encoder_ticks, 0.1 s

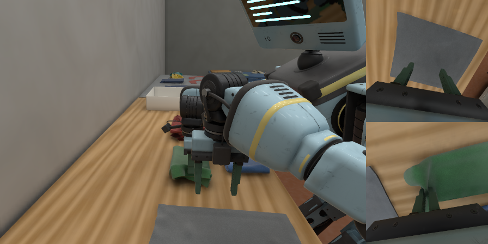R joints 113 5 -84 87 -98 95 -98, 480 46 53, -1 0 -100, -1 -100 0, 10. L joints 113 65 -66 121 96 -105 -34, 430 310 152, 1 -1 -100, -100 0 -1, 65. Torso joints 351. Base. Camera 493 764 441, 2 -95 -30, -100 -3 2
3336,2108,1090,3040,938,3125,930,10,3338,2782,1293,3424,3138,848,1666,65,351,0,0,2048

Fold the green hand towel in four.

3340,2118,1096,3052,941,3126,932,5,3338,2782,1293,3425,3138,848,1667,65,351,0,0,2048
